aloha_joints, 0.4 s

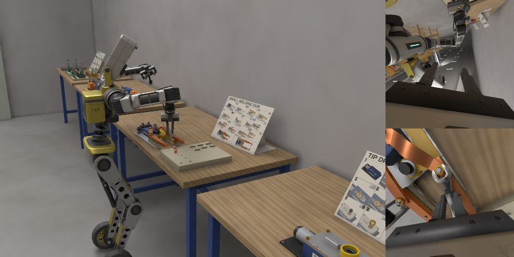R joints 106 35 -113 116 -84 72 3, 378 -113 937, 0 -1 -100, 96 -27 1, 18. L joints 125 77 -114 100 4 80 74, 354 216 1244, -20 -98 -6, 88 -21 43, 56. Torso joints 417. Base. Camera -375 -2223 1664, 38 88 -30, 92 -39 0
[2.176, 1.344, -1.991, 1.745, 0.067, 1.398, 1.289, 0.51, 1.844, 0.603, -1.972, 2.019, -1.473, 1.264, 0.058, 0.16, 0.417, 0.000, 0.000, 0.000]

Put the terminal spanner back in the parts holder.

[2.176, 1.345, -1.991, 1.745, 0.067, 1.399, 1.288, 0.51, 1.879, 0.645, -1.955, 2.066, -1.444, 1.290, 0.094, 0.00, 0.417, 0.000, 0.000, 0.000]
